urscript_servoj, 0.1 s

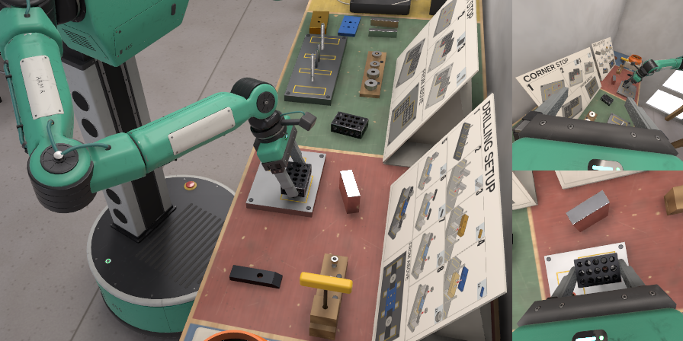R joints 71 35 -86 108 -125 75 53, 594 -87 48, 35 13 -93, 37 -93 1, 76. L joints 5 46 42 121 -78 85 -24, 468 434 331, 65 -68 -33, -71 -70 3, 110. Torso joints 689. Base. Camera 1074 -786 886, -46 55 -69, 80 59 -7
servoj([1.2356, 0.6124, -1.4960, 1.8889, -2.1782, 1.3105, 0.9309]) # right
rq_move(78) # right
servoj([0.0935, 0.8044, 0.7295, 2.1107, -1.3625, 1.4904, -0.4165]) # left
rq_move(0) # left
set_torso([0.689])
set_base([0.000, 0.000, 0.0000])

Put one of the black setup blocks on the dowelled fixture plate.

servoj([1.2266, 0.6104, -1.4994, 1.8840, -2.1896, 1.3034, 0.9330]) # right
rq_move(102) # right
set_base([0.000, 0.000, -0.0001])
